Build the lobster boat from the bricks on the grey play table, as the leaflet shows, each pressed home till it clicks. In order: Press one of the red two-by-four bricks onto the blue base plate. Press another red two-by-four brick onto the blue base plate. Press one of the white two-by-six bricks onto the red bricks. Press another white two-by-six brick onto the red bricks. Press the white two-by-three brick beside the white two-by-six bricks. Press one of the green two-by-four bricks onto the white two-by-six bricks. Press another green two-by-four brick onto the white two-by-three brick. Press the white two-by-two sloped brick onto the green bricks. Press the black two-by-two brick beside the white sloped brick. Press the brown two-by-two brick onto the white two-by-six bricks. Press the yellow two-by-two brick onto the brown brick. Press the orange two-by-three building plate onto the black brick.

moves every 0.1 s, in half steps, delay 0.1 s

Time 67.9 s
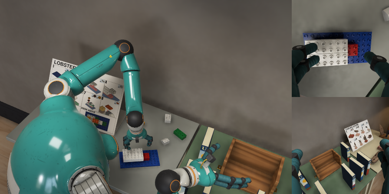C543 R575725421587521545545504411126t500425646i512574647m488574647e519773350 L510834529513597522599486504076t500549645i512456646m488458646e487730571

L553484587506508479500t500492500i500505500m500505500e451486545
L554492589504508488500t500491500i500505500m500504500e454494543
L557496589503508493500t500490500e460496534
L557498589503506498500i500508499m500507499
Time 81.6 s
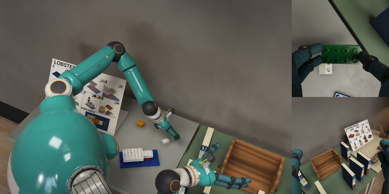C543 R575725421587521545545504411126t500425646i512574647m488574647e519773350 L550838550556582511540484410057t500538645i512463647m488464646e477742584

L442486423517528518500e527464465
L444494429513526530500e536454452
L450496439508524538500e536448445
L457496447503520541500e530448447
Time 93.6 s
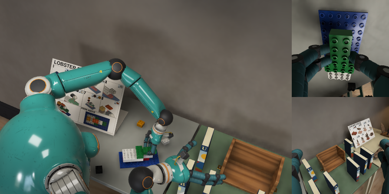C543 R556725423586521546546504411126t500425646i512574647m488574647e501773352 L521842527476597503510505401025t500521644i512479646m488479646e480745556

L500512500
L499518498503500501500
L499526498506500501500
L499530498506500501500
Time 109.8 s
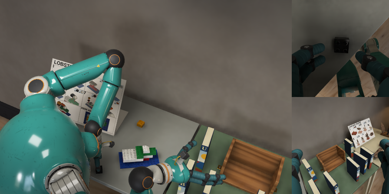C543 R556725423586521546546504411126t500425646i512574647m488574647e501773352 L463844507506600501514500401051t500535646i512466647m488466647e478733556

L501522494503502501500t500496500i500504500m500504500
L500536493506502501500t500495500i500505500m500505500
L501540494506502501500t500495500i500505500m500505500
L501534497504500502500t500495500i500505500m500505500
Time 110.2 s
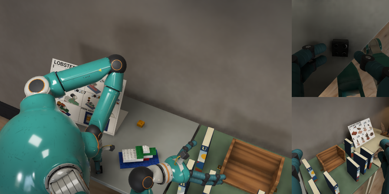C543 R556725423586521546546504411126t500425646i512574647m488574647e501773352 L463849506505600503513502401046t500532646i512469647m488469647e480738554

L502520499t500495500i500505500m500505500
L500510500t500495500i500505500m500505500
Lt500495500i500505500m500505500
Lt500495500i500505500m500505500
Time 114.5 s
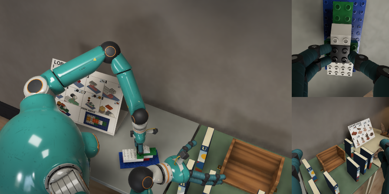C543 R556725423587521546546504411126t500425646i512574647m488574647e501773352 L510838525504600507512507401025t500520644i512478646m488478646e473726561

Lt500469484i500526490m500526490
hold
hold
hold
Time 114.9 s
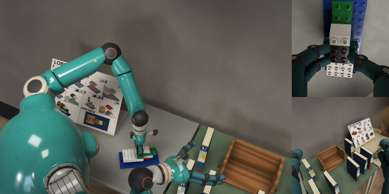C543 R556725423586521546546504411126t500425646i512574647m488574647e501773352 L510838525504599510512509401025t500519644i512477646m488477646e474727559

L498508501t500477490i500521493m500521493
L498500501500500500500t500492497i500508498m500507498
L500500500t500501500i500499500m500499500
Lt500502500i500498500m500498500
Lt500502500i500497500m500497500
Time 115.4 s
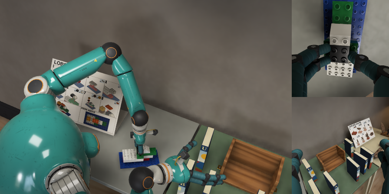C543 R556725423586521546546504411126t500425646i512574647m488574647e501773352 L510838525504599510512509401028t500521644i512476647m488476646e474726559

L500500500t500503500i500496500m500497500
Lt500507501i500496500m500495500
Lt500508501m500497500
hold
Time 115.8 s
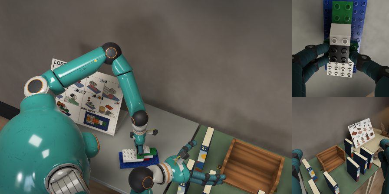C543 R556725423587521546546504411126t500425646i512574647m488574647e501773352 L510838525504599510512509401035t500524644i512472647m488472646e474726559

L500492500t500503501
L498482501499500498500t500503501i500498500m500498500
L494464509498498497500
L484448520497492492500t500501500e465452523
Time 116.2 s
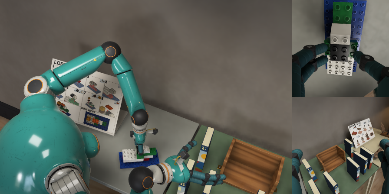C543 R556725423586521546546504411126t500425646i512574647m488574647e501773352 L510836525505599510512509401044t500531645i512470647m488471646e473725559

L474434534496486486500e444436535
L466428547493482483500e423434551
L464422558493482483500e406442565
L463424563493480483500e394468580
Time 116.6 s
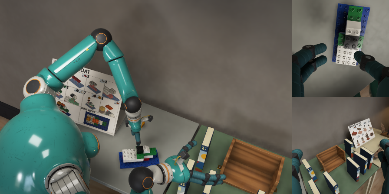C543 R556725423587521546546504411126t500425646i512574647m488574647e501773352 L505822531514599507522504403046t500532646i512469647m488469646e461712567

L466424568494480484500e386482581
L471426572496482486500e383498577
L472432574498482489500e388508562
L473432578499482488500e385504547
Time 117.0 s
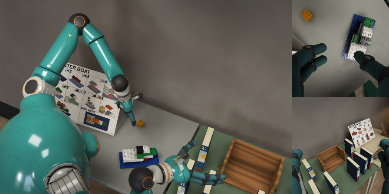C543 R556725423586521546546504411126t500425646i512574647m488574647e501773352 L498806546525597505536496407046t500532645i512469647m488469646e437708584

L472434581499482488500e388518541
L470440585501480490500e393532537
L469446588502478492500
L470450589500478493500
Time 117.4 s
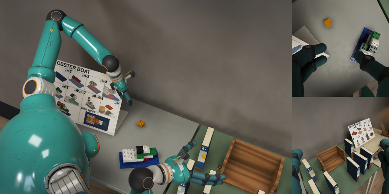C543 R556725423586521546546504411126t500425646i512574647m488574647e501773352 L492792564532594509548492413046t500532645i512469647m488469646e412712594

L467456591501478494500
L464464591501476494500
L462472595501474494500
L459480597499472496500
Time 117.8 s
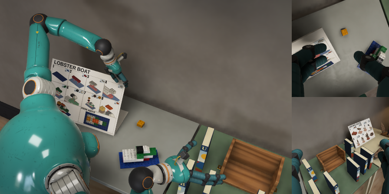C543 R556725423586521546546504411126t500425646i512574647m488574647e501773352 L485782583535593514561489422046t500532645i512469647m488469646e394720598

L455492595497468495500
L451500593497466495500
L448508592496466498500
L447518590494464499500
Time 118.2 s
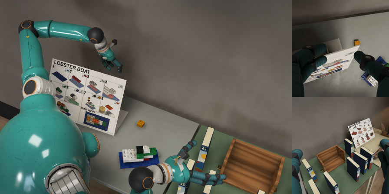C543 R556725423586521546546504411126t500425646i512574647m488574647e501773352 L475779604535592520577484438046t500532645i512469647m488469646e380730598

L445528587493462497500
L442536582493460497500
L440546576492458498500e467526490
L441552570491458497500e473524492
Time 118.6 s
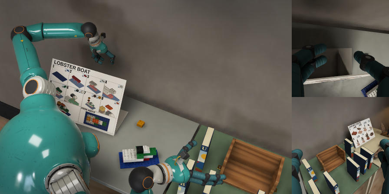C543 R556725423586521546546504411126t500425646i512574647m488574647e501773352 L463785623530592524591480463046t500532645i512469647m488469646e372736596

L440558566489456498500e478520493
L442562560489456498500e486506493
L440570554488456501500e491496494
L439572550488454501500e498488497
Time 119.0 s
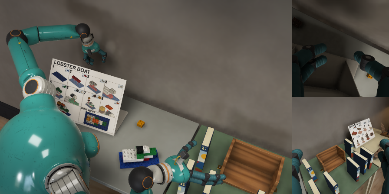C543 R556725423586521546546504411126t500425646i512574647m488574647e501773352 L450797637524594525597477495046t500532645i512469647m488469646e367739594

L442574546487454499500e504480499
L441580541487452502500e516482506
L441582537487452502500e527484511
L443582533487452502500e536486515
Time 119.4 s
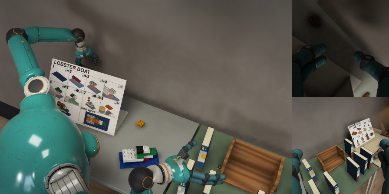C543 R556725423586521546546504411126t500425646i512574647m488574647e501773352 L437814648515596522593478531046t500532645i512469647m488469646e368736594

L444588528486450504500e547492520
L448586523486452504500
L453576519488456503500
L459566515491462504500
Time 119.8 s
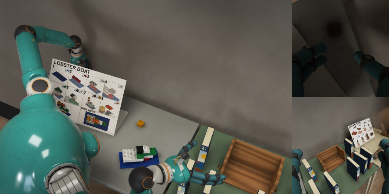C543 R556725423586521546546504411126t500425646i512574647m488574647e501773352 L426830653507598517578484560046t500532645i512469647m488469646e378735598

L472548509493472504500
L484528506497484502500e517516511
L492512503498492501500
L496504501
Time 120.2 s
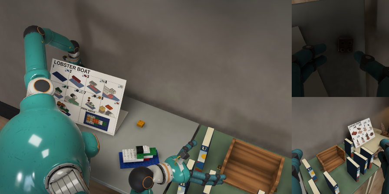C543 R556725423586521546546504411126t500425646i512574647m488574647e501773352 L418843656501599511560491579046t500532645i512469647m488469646e385738601

hold
hold
hold
hold
L504506507497500502500
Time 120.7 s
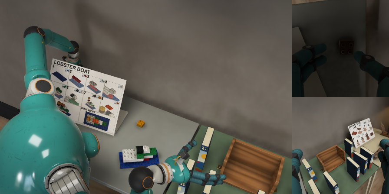C543 R556725423586521546546504411126t500425646i512574647m488574647e501773352 L418844656500599511559491580046t500532645i512469647m488469646e385738602

L511512512492500506500
L517520518488500508500
L515526519487500509500
L511532512490500507500
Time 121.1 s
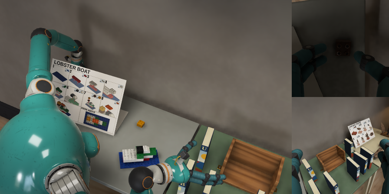C543 R556725423586521546546504411126t500425646i512574647m488574647e501773352 L419846658497600506559497580046t500532645i512469647m488469646e392742604

L505532504493500504500t500496500i500504500m500504500
L501524502t500495500i500505500m500505500
L500516500t500495500i500505500
Lt500495500i500505500m500505500
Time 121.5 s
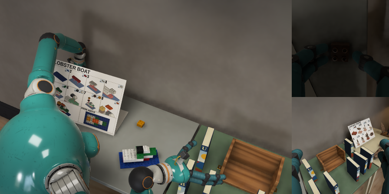C543 R556725423586521546546504411126t500425646i512574647m488574647e501773352 L421853660493600500559504580039t500528645i512472647m488472646e400749606

L500502500t500495500i500505500m500505500
Lt500495500i500505500m500505500
Lt500495500i500505500m500505500
Lt500499500i500501500m500501500
Lt500487495i500510497m500509497
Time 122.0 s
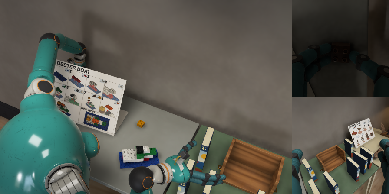C543 R556725423586521546546504411126t500425646i512574647m488574647e501773352 L421853659493600500559504580029t500523646i512477647m488477647e400749606

Lt500475489i500519493m500519493
Lt500467483i500526489m500525490
L500498500t500469484m500525490
L499492498t500469484i500527489m500526490
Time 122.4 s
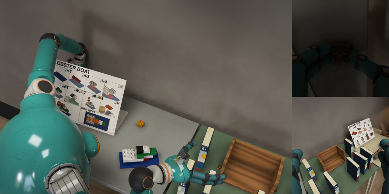C543 R556725423586521546546504411126t500425646i512574647m488574647e501773352 L421853660493600500559504580025t500521645i512478646m488478646e400749606

L499480496500504500500m500526489
L503460491503512501500
L507438486504522499500
L513420480506538498500
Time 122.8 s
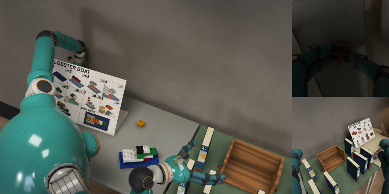C543 R556725423586521546546504411126t500425646i512574647m488574647e501773352 L421847658493600502564503577025t500520645i512478646m488478646e397745605

L518408473509548499500
L523402470512552499500
L528400470513552498500
L534402468513552498500
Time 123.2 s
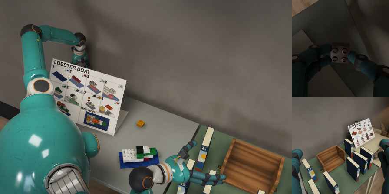C543 R556725423587521546546504411126t500425646i512574647m488574647e501773352 L426827653497599511587497550025t500520645i512478646m488478646e383735600

L538404467515550497500
L543408464515546497500
L547410462514544496500e465504483
L550414460514542496500
